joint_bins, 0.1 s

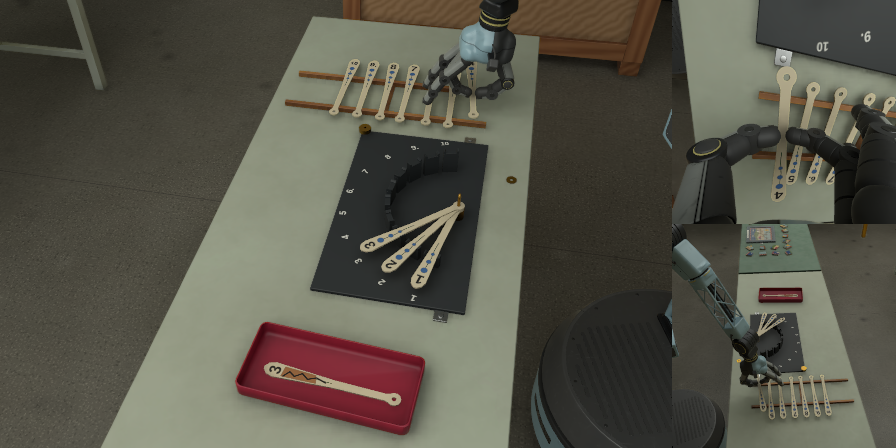R joints 46 28 3 124 8 22 -41, 482 -366 51, 14 -2 -99, 97 -18 14, 5, tips 0 -16 158, 30 96 175, 0 12 161, -30 97 175. Torso joints 507. Camera 855 937 1008, -3 -70 -71, -100 8 -4

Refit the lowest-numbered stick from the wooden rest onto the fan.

129 126 133 128 125 131 119 0 128 128 128 128 128 128 128 128 128 128 128 128 128
